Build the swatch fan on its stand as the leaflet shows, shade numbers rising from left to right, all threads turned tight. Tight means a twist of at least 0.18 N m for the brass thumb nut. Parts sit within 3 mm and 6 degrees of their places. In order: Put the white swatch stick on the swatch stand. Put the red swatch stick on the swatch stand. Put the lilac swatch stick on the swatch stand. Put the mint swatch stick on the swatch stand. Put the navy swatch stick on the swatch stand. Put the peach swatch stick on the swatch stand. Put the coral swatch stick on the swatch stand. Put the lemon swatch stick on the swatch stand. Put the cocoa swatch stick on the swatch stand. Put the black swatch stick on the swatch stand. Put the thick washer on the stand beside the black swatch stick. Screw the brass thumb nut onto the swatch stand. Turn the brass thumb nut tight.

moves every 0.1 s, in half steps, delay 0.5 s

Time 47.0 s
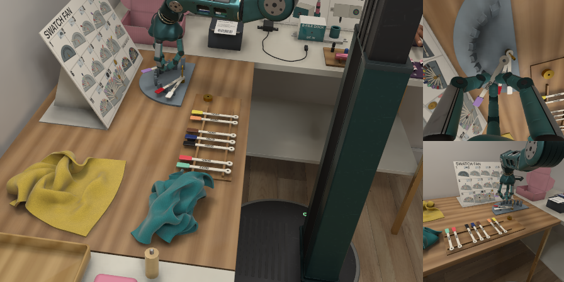C537 R482672574500600500559500420011t500485652i511506652m488507651e555604538

R500508500i499497499m501496499
R500508500i499497499m501496499
R500508500i499497499m501496499
R500506500i499497499m501496499
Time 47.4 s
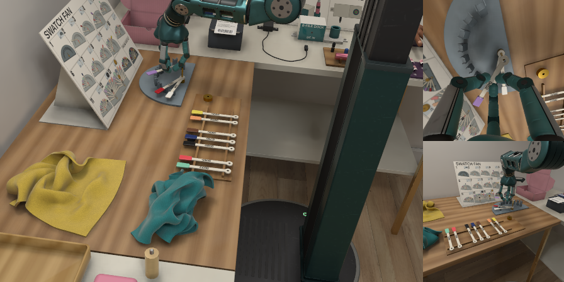C537 R485673572500600500558500418011t500485652i511506652m488507651e557604537

Ri499497500m501496499
Ri499497500m501496499
Ri499497499m501496499
Ri499497499m501496499
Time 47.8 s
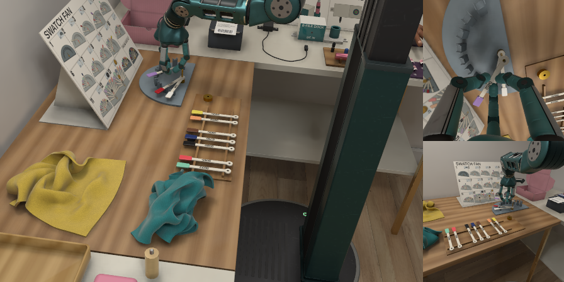C537 R485675572500600500558500419011t500485652i511506652m488507651e557604537

Ri499497499m501496499
Ri499497499m501496499
Ri499497499m501496499
Ri499497499m501496499
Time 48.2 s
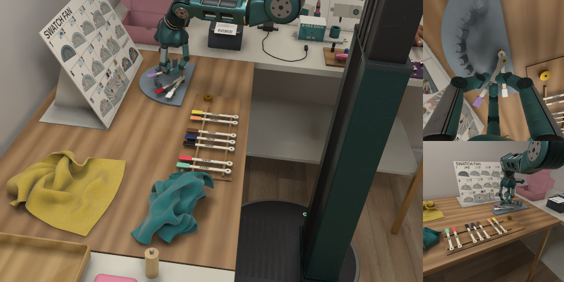C537 R485675572500600500558500418011t500485652i511506652m488507652e557604537

R500506500i499497499m501496499
R500518500i499497499m501496499
R500526500500498500500i499497499m501496499
R500528500i499497499m501496499
R500522500i499497499m501496499
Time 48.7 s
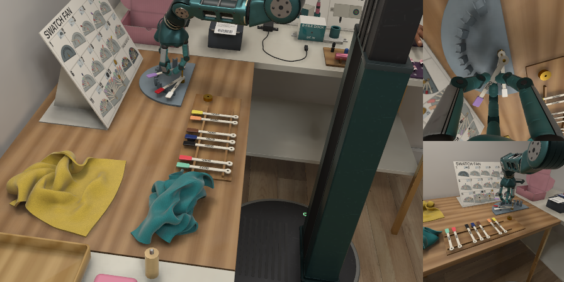C537 R485675572500600500558500419011t500485652i511506652m488507652e557604537

R500512500i499497499m501496499
Ri499497499m501496499
R500502500i499497499m501496499
Ri499497499m501496499
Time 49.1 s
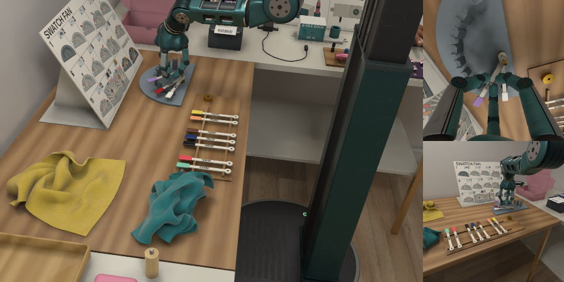C537 R485679572501600500559500419011t500485652i511506652m488507652e556604537

Ri499497499m501496499
Ri499497499m501496499
Rt500503499i500498500m500498500
Rt500501500i500500501m500500501
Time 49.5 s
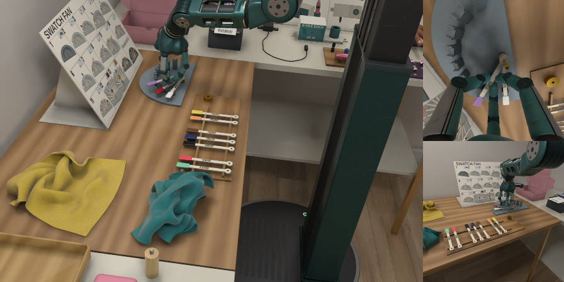C537 R485682572500600500559500419011t500485652i511506652m488507652e555604537

Rt500499500i501501500m499501500
Rt500499500i502501500m498501500
Rt500498499i503502500m497502500
Rt500498499i504502500m496502500
Rt500498499m496502500
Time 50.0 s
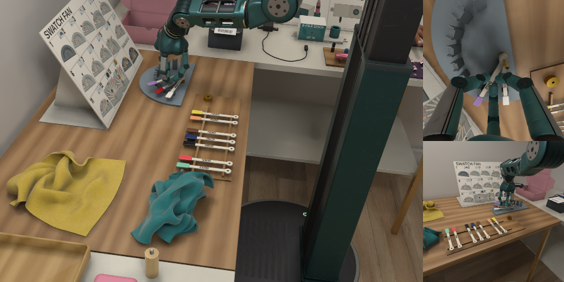C537 R485682572500600500559500419011t500484653i511506652m488507652e555604538

Rt500499500i504502501m496502501
hold
hold
R500486498
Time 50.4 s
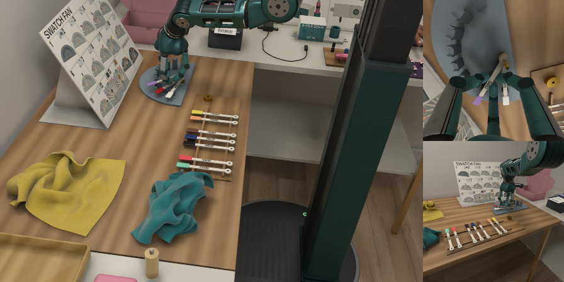C537 R485682572500600500559500419015t500481652i512507652m486508651e555604538

R503470492
R507460473500504502500i502501500
R513458447500508500500i501501500
R522468418500514500500
R528482394500518500500
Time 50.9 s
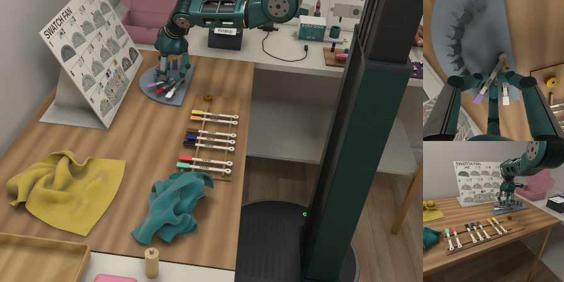C537 R486682572500600500559500419020t500480652i515509652m484509652e556604537

R534496383498520500500
R532502381498522500500
R532506383498522498500
R532508383498522498500
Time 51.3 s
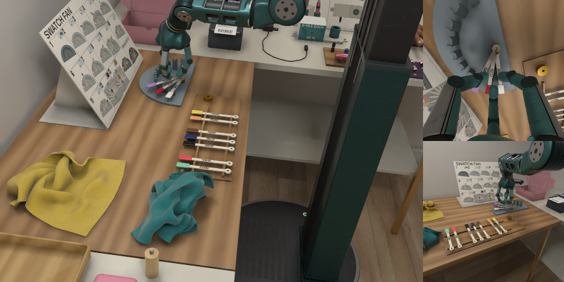C537 R487674566500600500556500417022t500480652i517510652m483510652e560605535

R532508381496522500500
R532508379496522500500
R532510381496520498500
R532510381496522498500
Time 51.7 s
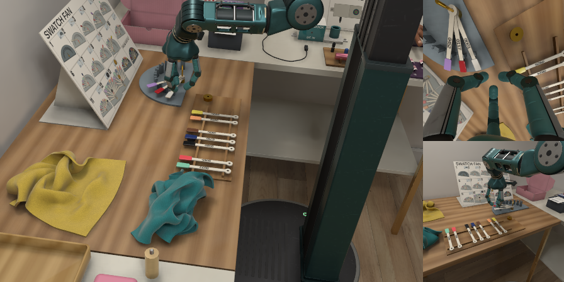C537 R494672542499600500543501410022t500480652i517510652m483510652e567605532

R532510381496524498500
R532510381498524498500
R533510387498524498500
R532512397498526498500
